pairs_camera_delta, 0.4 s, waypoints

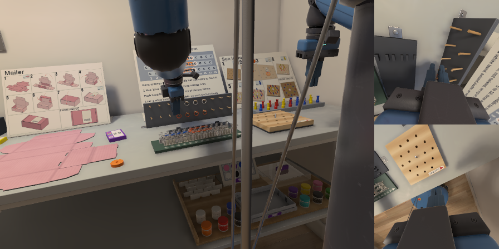R 380 -131 639, 8 91 42, 100 -7 -4, 2. L -46 -56 826, 2 75 66, -30 -63 72, 11. Base. Camera 250, -8 -96 -28

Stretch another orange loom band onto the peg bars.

R: position x=+0 y=+0 z=+0 rotation rx=+0.1 ry=+0.0 rz=+0.0 grip=+4 | L: position x=-6 y=+9 z=+30 rotation rx=+0.1 ry=+0.1 rz=+0.1 | base forward=+0 left=+0 turn_left=+0.0
